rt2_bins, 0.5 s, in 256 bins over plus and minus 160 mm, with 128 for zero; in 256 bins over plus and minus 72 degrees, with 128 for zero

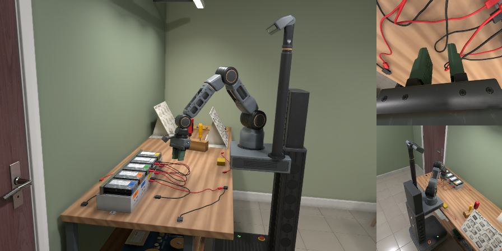R 447 276 138, 9 14 -99, 85 -52 0, 28. Base. Camera 216 1671 598, 13 -97 -20, -99 -14 3

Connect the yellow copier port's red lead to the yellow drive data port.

0 85 136 119 129 128 205 180 128 128 128
